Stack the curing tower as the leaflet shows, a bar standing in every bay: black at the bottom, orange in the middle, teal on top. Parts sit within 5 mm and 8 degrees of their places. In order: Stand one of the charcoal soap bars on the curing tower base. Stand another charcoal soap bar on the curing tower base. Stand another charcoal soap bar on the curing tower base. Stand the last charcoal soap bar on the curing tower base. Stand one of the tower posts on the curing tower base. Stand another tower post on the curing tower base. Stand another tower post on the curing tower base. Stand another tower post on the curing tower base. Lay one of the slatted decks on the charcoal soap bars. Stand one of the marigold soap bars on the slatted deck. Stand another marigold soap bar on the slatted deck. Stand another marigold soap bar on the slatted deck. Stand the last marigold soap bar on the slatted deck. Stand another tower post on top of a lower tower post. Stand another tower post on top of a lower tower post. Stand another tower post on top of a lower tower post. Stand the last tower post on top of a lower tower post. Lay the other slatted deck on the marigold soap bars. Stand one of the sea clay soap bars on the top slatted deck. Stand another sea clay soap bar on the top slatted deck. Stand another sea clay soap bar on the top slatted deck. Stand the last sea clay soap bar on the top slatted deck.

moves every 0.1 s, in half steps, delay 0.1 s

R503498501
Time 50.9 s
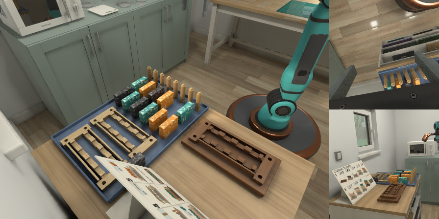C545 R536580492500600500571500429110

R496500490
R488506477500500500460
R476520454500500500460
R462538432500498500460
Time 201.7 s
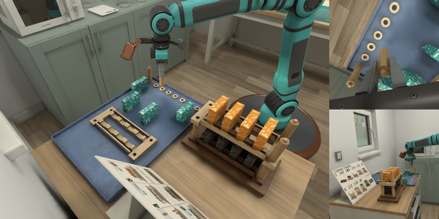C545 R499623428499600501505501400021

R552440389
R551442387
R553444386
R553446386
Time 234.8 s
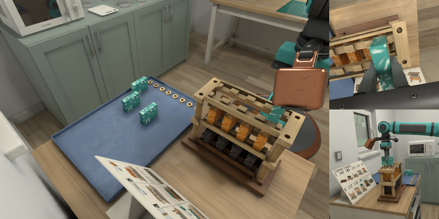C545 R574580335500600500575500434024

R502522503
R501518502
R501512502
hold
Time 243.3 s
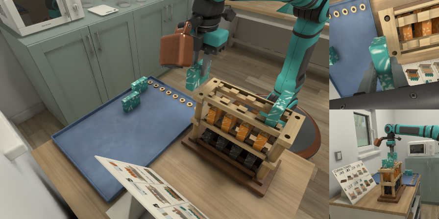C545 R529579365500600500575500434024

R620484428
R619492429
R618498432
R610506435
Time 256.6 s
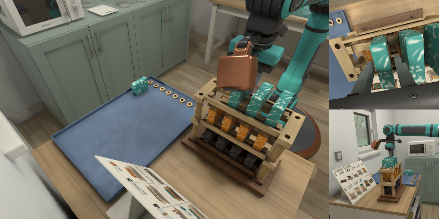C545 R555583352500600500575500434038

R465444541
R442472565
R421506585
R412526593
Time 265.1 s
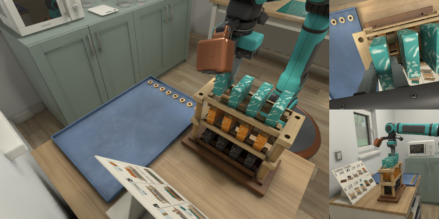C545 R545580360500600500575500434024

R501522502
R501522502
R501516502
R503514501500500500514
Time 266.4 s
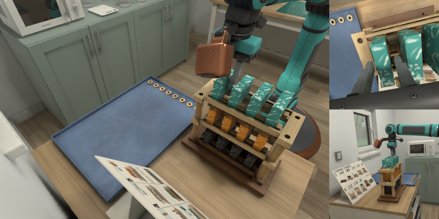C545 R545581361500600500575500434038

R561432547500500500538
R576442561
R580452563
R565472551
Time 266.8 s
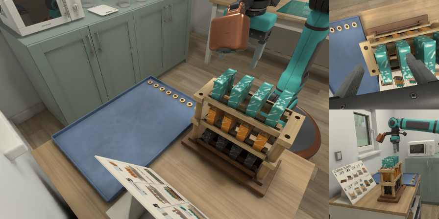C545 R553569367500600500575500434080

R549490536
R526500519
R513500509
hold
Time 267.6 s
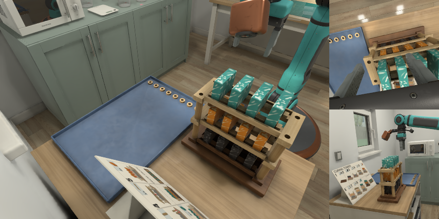C545 R562566374500600500575500434080

hold
hold
hold
hold
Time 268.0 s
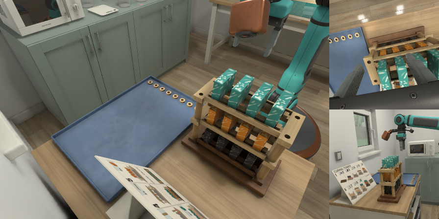C545 R562566374500600500575500434080

done
